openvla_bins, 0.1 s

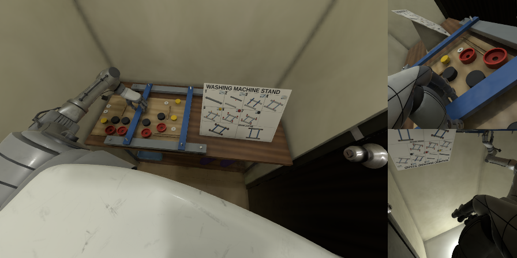R 281 406 368, 49 -67 -55, -60 -73 35, 104, tips 9 -10 133, 25 112 135, 7 113 135, -11 113 131. L -342 -121 856, -1 52 85, -99 -9 5, 30, tips 15 -27 134, 25 -73 136, 6 -73 135, -11 -73 132. Base. Camera 718, 0 -53 -85

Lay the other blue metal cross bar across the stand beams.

128 128 128 128 128 128 255 128 128 128 128 128 128 128 128 128 128 128 128 128 126 124 128 128 128 37 128 128 128 128 128 128 128 128 128 128 128 128 128 128 128
